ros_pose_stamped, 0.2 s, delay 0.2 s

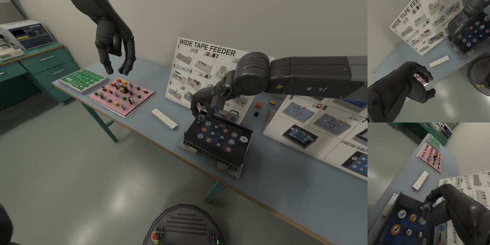R 466 -32 114, 0 0 -100, 60 80 -1, 18, tips 15 27 124, 23 60 125, 6 60 125, -10 43 56, -22 42 51. L 441 200 302, -36 23 -91, -82 40 42, 23, tips 15 -28 124, 23 -66 125, 7 -66 126, -10 -41 66, -21 -40 59. Base. Head 4 42. Camera 149 7 454, 64 5 -77, 7 -100 -1
right_pose: {position: {x: 0.4661, y: -0.0319, z: 0.1135}, orientation: {x: -0.315, y: -0.949, z: 0.003, w: 0.001}}
right_gripper: {position: 0.0185}
right_thumb: {thumb_x: 0.0147, thumb_y: 0.0266, thumb_z: 0.1241}
right_index: {index_x: 0.0232, index_y: 0.0602, index_z: 0.1254}
right_middle: {middle_x: 0.0064, middle_y: 0.0598, middle_z: 0.1248}
right_ring: {ring_x: -0.0099, ring_y: 0.0431, ring_z: 0.0559}
right_little: {little_x: -0.0217, little_y: 0.0419, little_z: 0.0512}
left_pose: {position: {x: 0.4414, y: 0.2002, z: 0.3022}, orientation: {x: 0.513, y: -0.831, z: -0.196, w: 0.093}}
left_gripper: {position: 0.0227}
left_thumb: {thumb_x: 0.0152, thumb_y: -0.0281, thumb_z: 0.1240}
left_index: {index_x: 0.0234, index_y: -0.0657, index_z: 0.1253}
left_middle: {middle_x: 0.0065, middle_y: -0.0657, middle_z: 0.1255}
left_ring: {ring_x: -0.0096, ring_y: -0.0407, ring_z: 0.0663}
left_little: {little_x: -0.0211, little_y: -0.0396, little_z: 0.0592}
base: {forward: 0.0000, left: 0.0000, turn_left: 0.000}
head: {pan: 0.071, tilt: 0.732}

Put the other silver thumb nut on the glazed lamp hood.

right_pose: {position: {x: 0.4651, y: -0.0269, z: 0.1067}, orientation: {x: -0.299, y: -0.954, z: -0.002, w: 0.002}}
right_gripper: {position: 0.0037}
right_thumb: {thumb_x: 0.0143, thumb_y: 0.0384, thumb_z: 0.1212}
right_index: {index_x: 0.0227, index_y: 0.0569, index_z: 0.1242}
right_middle: {middle_x: 0.0059, middle_y: 0.0531, middle_z: 0.1220}
right_ring: {ring_x: -0.0100, ring_y: 0.0433, ring_z: 0.0557}
right_little: {little_x: -0.0212, little_y: 0.0413, little_z: 0.0515}
left_pose: {position: {x: 0.4412, y: 0.1997, z: 0.3021}, orientation: {x: 0.513, y: -0.830, z: -0.197, w: 0.092}}
left_gripper: {position: 0.0231}
left_thumb: {thumb_x: 0.0153, thumb_y: -0.0282, thumb_z: 0.1240}
left_middle: {middle_x: 0.0066, middle_y: -0.0654, middle_z: 0.1248}
left_little: {little_x: -0.0209, little_y: -0.0396, little_z: 0.0593}
base: {forward: 0.0000, left: 0.0001, turn_left: 0.000}
